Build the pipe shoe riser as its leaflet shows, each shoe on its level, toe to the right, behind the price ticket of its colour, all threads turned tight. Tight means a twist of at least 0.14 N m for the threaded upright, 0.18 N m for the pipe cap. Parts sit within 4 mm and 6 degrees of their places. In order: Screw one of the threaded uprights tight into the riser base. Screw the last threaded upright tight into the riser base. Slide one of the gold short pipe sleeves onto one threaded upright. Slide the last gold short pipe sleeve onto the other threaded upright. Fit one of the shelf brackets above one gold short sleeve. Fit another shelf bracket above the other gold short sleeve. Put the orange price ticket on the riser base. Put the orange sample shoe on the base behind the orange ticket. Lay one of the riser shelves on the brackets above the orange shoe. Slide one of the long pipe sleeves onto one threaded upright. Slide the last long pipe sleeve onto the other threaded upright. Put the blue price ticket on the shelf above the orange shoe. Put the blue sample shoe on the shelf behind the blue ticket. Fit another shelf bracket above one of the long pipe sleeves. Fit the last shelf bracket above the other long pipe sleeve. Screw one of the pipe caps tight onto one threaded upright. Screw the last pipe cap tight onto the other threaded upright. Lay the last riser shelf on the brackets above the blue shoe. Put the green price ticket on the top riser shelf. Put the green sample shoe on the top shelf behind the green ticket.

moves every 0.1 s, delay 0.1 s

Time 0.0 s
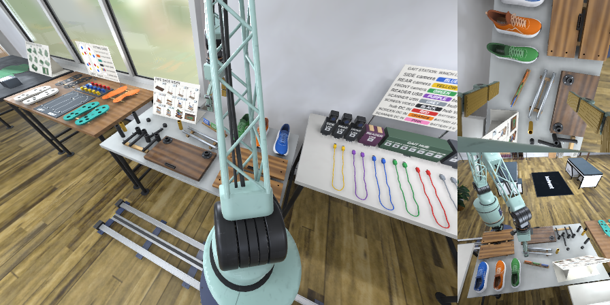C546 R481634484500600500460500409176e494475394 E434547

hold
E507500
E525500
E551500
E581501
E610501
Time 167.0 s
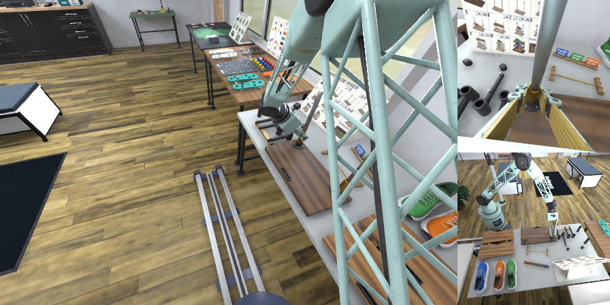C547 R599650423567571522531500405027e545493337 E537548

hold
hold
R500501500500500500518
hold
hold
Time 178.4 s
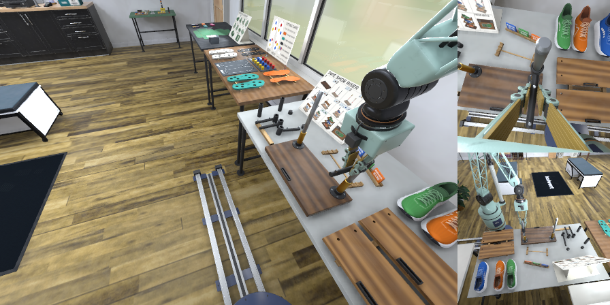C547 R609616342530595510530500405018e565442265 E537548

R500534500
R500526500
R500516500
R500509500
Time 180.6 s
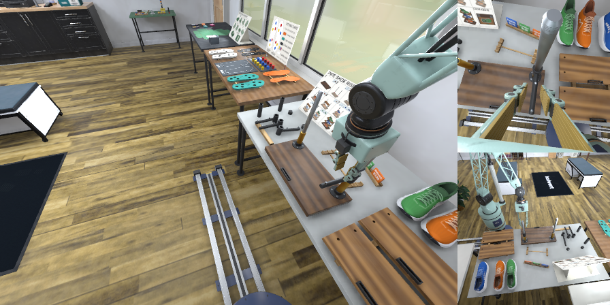C546 R604619344530595510531501405038e563443269 E537548

R484512553
R484515554
R484516554
R484515554502499500500
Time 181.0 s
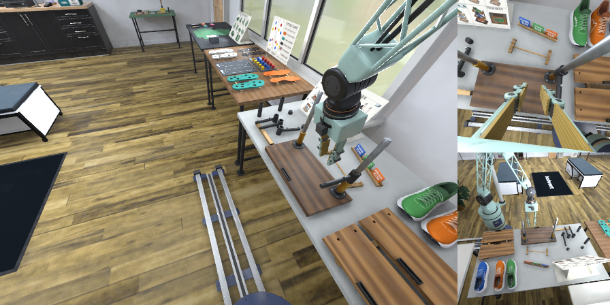C547 R597622365530595508530499405038e561450284 E537548

R484515554
R484515554
R485516554
R485516554
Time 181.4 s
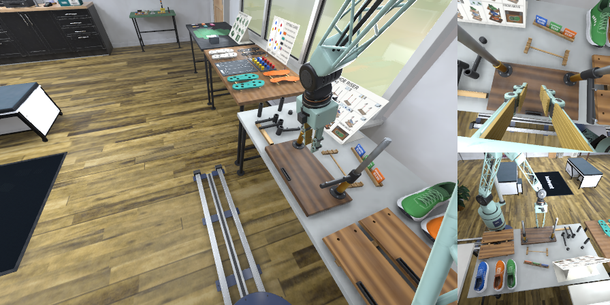C547 R590628387530595508530498405038e558460302 E537548

R484515554
R485515554
R485516554
R485516555
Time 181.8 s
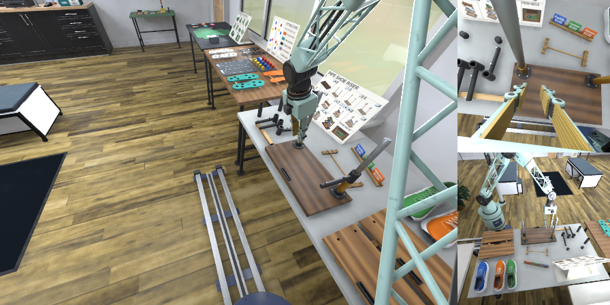C547 R583634409530595507530498405038e554472317 E537548

R485515554503498499500
R485515554
R484516554
R485516554
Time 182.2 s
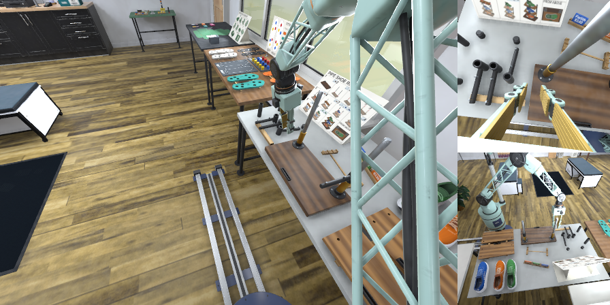C547 R577640432530595508531498405038e550487332 E537548

R486516553
R486515552
R486515549
R489512540
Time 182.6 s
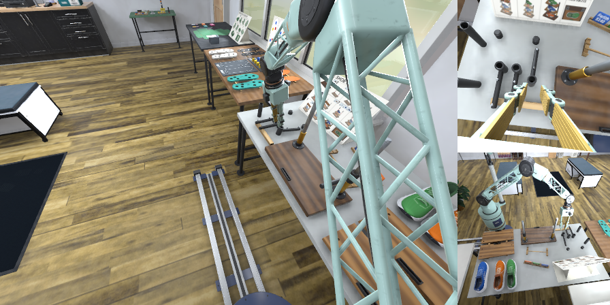C547 R570646453530595507531498405038e547505346 E537548

R493509529
R496506519
R498504512
R499502506
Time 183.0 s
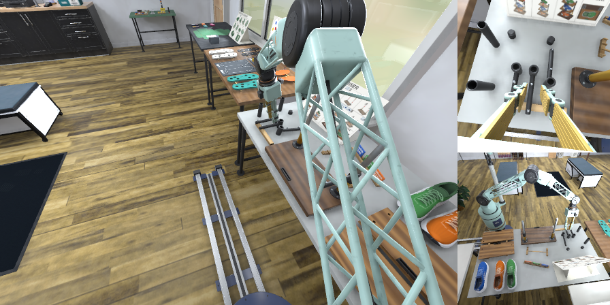C547 R566650466530595508531498405038e544518353 E537548

hold
R500500501502500500500
hold
hold
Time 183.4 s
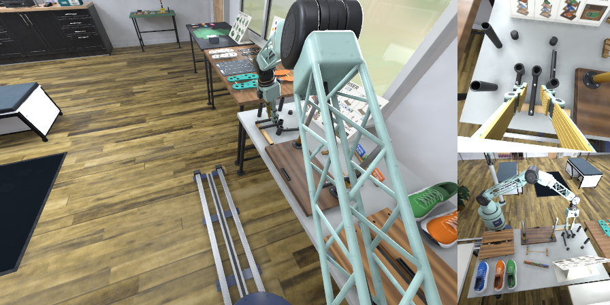C547 R566651468530595510531500405038e544519353 E537548

hold
hold
R502509499
R503519498499500501500
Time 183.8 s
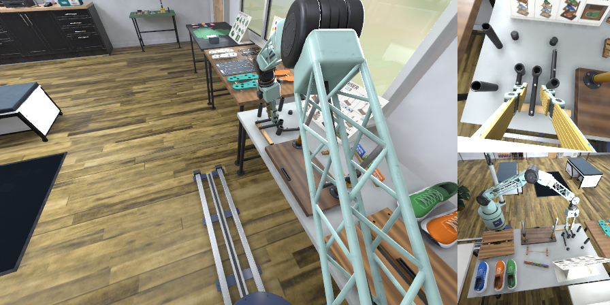C547 R566651468530595511531501405038e544518353 E537548

R504527499
R504526500
R503523500
R503520500
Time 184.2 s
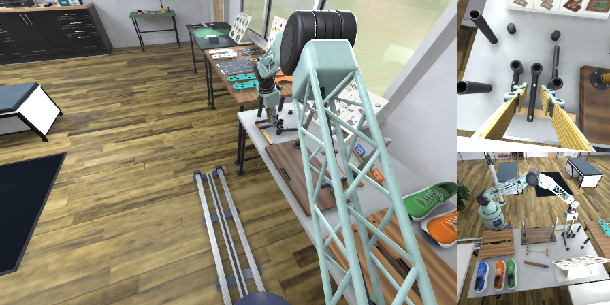C547 R567661468529595509531500405038e545523356 E537548

R502514501
R502508500
hold
hold
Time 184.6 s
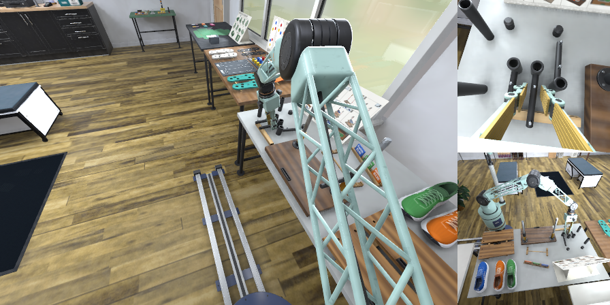C547 R568667468529595510531500405038e546527357 E537548

hold
R500500501500499500462
hold
hold
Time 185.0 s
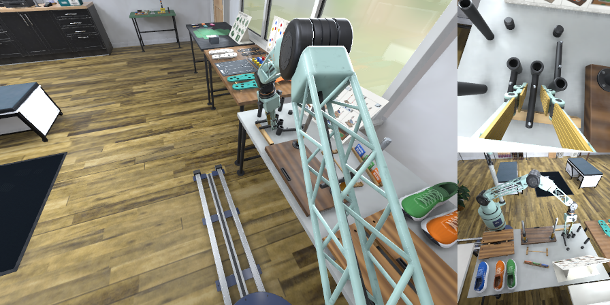C547 R568667468529595510532500405038e546527357 E537548

hold
hold
hold
hold
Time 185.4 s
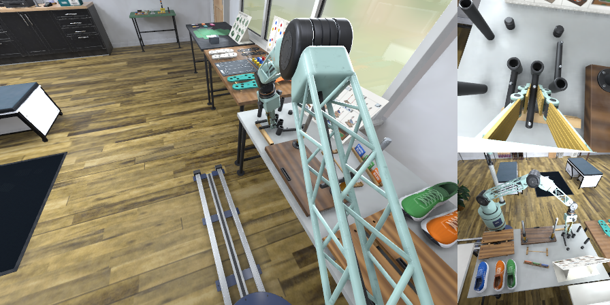C547 R568667468529595510532500405018e546527357 E537548

hold
R500489500
R500477499
R500464498
R501459497
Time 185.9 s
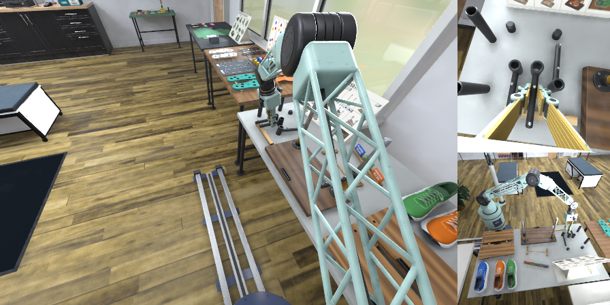C547 R568661468529595511532500405018e546524356 E537548

R503454491499501500500
R505449486
R505446482
R506446481
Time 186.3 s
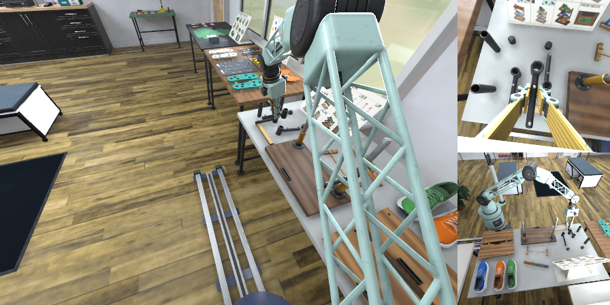C547 R570641464529595511532501405018e547512350 E537548

R506446481
R506446482
R505447481
R505447482
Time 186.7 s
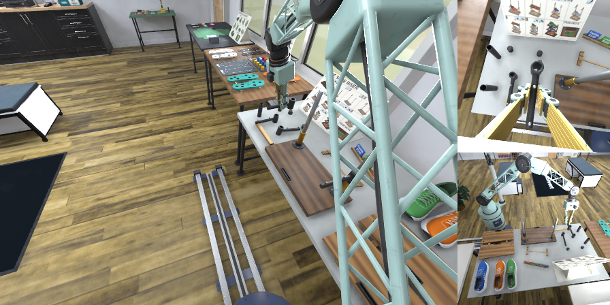C547 R572619456529595511532501405018e548495339 E537548

R506446481
R506447481
R506447481
R506447480
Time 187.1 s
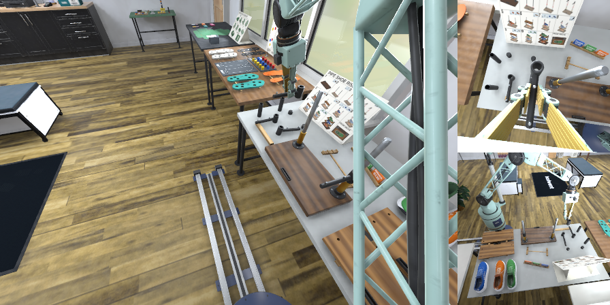C547 R575597448529595511532501405018e549482328 E537548

R507448479
R508449477499501500500
R509453475
R509460474
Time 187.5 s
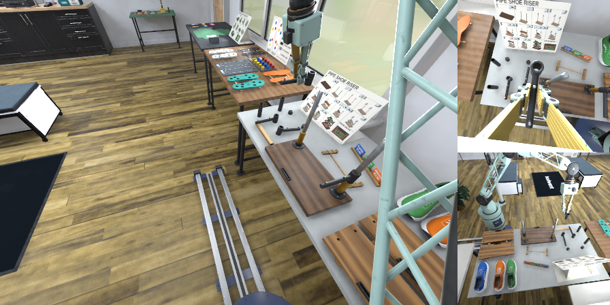C547 R578576439529595511532501405018e551471316 E537548

R508474475
R507489478
R505500484
R503503490
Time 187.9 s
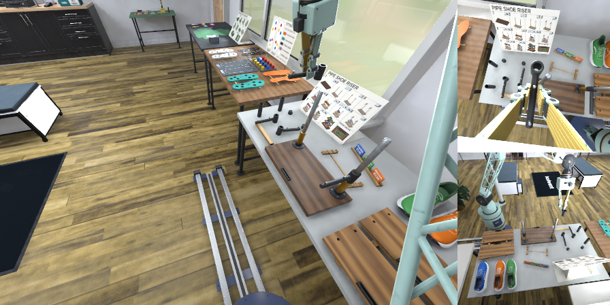C547 R581568429529595511531501405018e553463305 E537548

hold
R500500499
hold
hold
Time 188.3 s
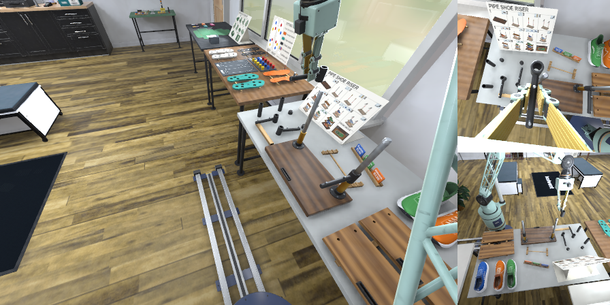C547 R581568427529595509531500405018e553462304 E537548

hold
hold
R500499500
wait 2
R503501491
R505503482
R506505478
R505506481
